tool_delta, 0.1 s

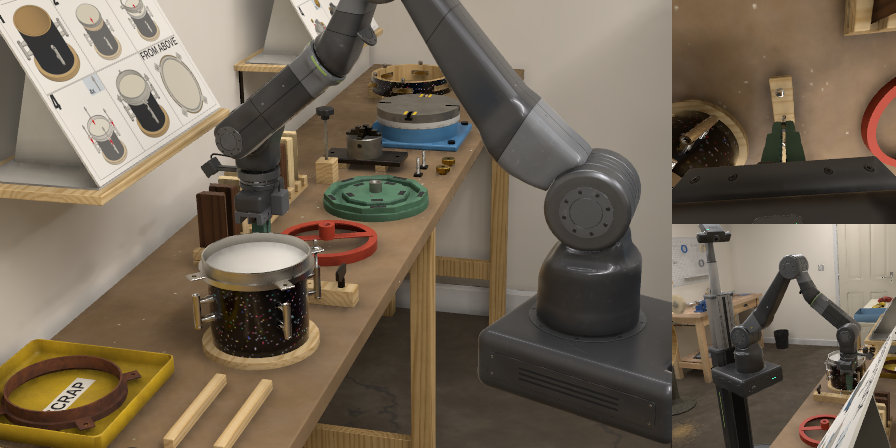R -144 703 1719, -1 100 0, 29 0 96, 4. Base. Camera 1618, -1 36 93, 100 3 0

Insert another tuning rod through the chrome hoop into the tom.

R500501470500500500496 B500500500
